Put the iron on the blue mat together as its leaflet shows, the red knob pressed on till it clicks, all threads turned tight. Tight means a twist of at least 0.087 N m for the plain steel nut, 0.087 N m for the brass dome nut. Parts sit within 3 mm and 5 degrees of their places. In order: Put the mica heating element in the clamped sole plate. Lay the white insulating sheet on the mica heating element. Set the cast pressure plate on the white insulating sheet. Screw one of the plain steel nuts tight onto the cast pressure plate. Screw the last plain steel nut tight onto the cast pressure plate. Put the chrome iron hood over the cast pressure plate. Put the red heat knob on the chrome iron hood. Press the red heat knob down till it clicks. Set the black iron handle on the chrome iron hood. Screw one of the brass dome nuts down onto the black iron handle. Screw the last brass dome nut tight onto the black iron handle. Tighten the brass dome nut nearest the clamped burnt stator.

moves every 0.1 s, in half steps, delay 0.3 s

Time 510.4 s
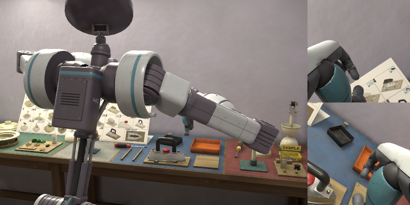C512 R545628665501600500514500599023t524528633i525589635m509554593e602594542 L459586750512593535470537412005t525460634i526423636m509446592e337535665

R506484502499490502500
hold
R500502500
R500500500500500500500
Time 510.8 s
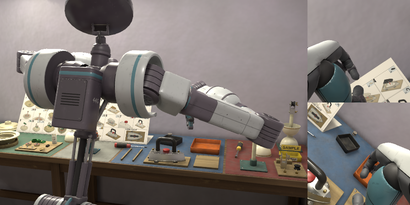C512 R547621665500600500499500600023t524528633i525588635m509554593e604589541 L459586750512593535470537412005t525460634i526423636m509446592e337535665

R498502499t500502500i500498500
R494520500500498500500t500505500i501495500
R487542500500496500500t500508500i501491500e497510497
R481568501500496500500t500511500i501490500
R477582501500494500500t501505498i501494497m500500498
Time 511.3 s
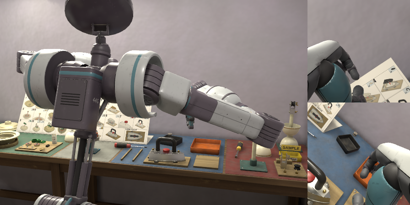C512 R547622666500600500498500600020t524530633i525587635m509554593e604590541 L459586750512593535470537412005t525460634i526423636m509446592e337535665

R473584500t500495500i500499500m500501500
R472572502500496500500t500496500i500498500m500500501
R470564504t500500501m500500501
R471556506t500503500
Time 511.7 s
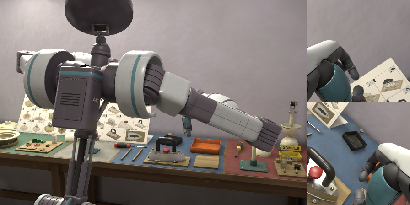C512 R543637666500600499495501600007t525538632i527578634m509554592e601596540 L459586750512593535470537412005t525460634i526423636m509446592e337535665

R475546505t500504500
R482536505t500502499i500498499
R487530500t501512495i502488495m500500497
R494524500t499500500i500500501m499500500
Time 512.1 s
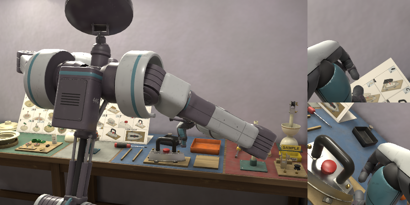C512 R537650667500600499493501600009t524536633i526576635m509554593e597603542 L459586750512593535470537412005t525460634i526423636m509446592e337535665

R498514499t500499501i500502501m500500501
Rt499497503i498507503
R500502500i499504501
Ri500501500
